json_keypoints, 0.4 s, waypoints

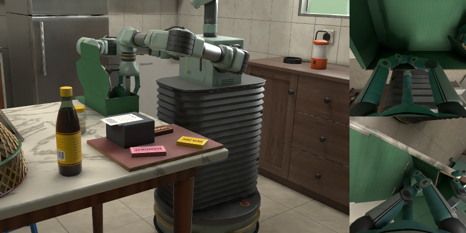R 504 -98 25, -16 43 -89, 2 90 43, 26, tips 0 31 132, 12 10 155, -15 8 155. L 458 37 53, 0 -1 -100, 52 -86 1, 0, tips 0 5 145, 6 -3 145, -8 -6 146. Base. Camera 1194 1570 453, -51 -81 -27, -85 53 2
{"right": {"points": [523.0, -149.9, 131.1, 503.4, -119.1, 14.5, 504.4, -77.3, 34.6], "thumb": [0.0, 31.1, 132.2], "index": [11.8, 10.1, 155.0], "middle": [-15.0, 7.9, 155.3]}, "left": {"points": [457.8, 37.7, 173.3, 463.3, 28.5, 53.4, 453.0, 45.6, 53.2], "thumb": [0.0, 5.2, 144.9], "index": [5.6, -2.9, 145.1], "middle": [-7.8, -5.7, 145.7]}, "base": [0.0, 0.0, 0.000]}

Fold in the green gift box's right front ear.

{"right": {"points": [512.5, -104.1, 139.4, 485.8, -96.2, 20.0, 486.8, -47.8, 33.5], "thumb": [0.0, 33.9, 130.1], "index": [12.8, 13.1, 155.9], "middle": [-15.3, 8.4, 155.1]}, "left": {"points": [456.7, 37.2, 166.1, 469.0, 16.3, 46.1, 444.0, 57.8, 46.1], "thumb": [0.0, -17.0, 129.5], "index": [-21.5, 13.0, 120.8], "middle": [21.3, 12.3, 121.7]}, "base": [0.3, -0.2, 0.000]}
